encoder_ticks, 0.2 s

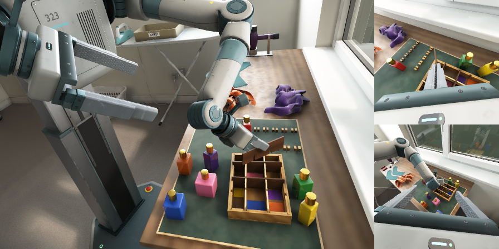R joints 46 57 -22 141 -90 73 29, 475 -162 459, 36 71 -60, 74 -61 -28, 128. L joints 79 11 -114 95 -130 102 147, 628 131 132, 42 56 -71, 80 -60 0, 3. Torso joints 810. Camera 775 -442 636, -49 67 -56, 85 50 -15
2570,2701,1803,3655,1023,2877,2373,128,2941,2170,746,3130,564,3210,3715,3,810

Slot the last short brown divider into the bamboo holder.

2570,2701,1803,3655,1023,2877,2373,128,2955,2142,721,3155,511,3160,3645,0,810
